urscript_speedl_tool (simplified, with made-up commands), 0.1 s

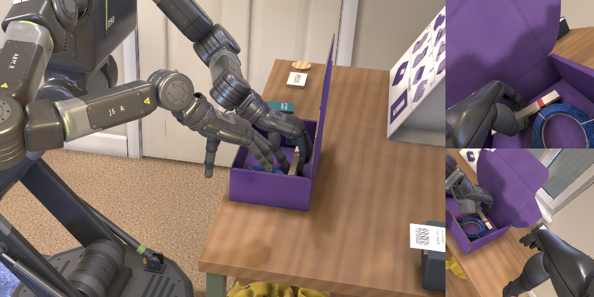R 44 749 1215, 13 99 2, 97 -14 19, 95, tips 15 -8 124, 21 102 126, 4 102 126, -13 102 121, -28 100 105. L 182 867 1423, 28 96 -6, -94 29 20, 15, tips 15 -29 125, 24 -59 126, 7 -60 126, -10 -43 56, -22 -42 51. Base. Camera 1662, 1 50 86, 100 -2 0

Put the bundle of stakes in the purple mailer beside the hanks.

right: speedl(in_tool([0.000, 0.000, 0.000, 0.00, 0.00, 0.00]), a=5)
right: rq_move(3)
right: set_thumb([0.000, 0.000, 0.000])
right: set_index([0.000, 0.000, 0.000])
right: set_middle([0.000, 0.000, 0.000])
right: set_ring([0.000, 0.000, 0.000])
right: set_little([0.000, 0.000, 0.000])
left: speedl(in_tool([-0.003, 0.038, -0.203, -0.67, -0.01, -0.01]), a=5)
left: rq_move(203)
left: set_thumb([0.000, 0.016, 0.001])
left: set_index([0.001, -0.009, 0.000])
left: set_middle([0.000, -0.010, 0.000])
left: set_ring([0.000, 0.000, 0.000])
left: set_little([0.000, 0.000, 0.000])
set_base([0.000, 0.000, 0.00])
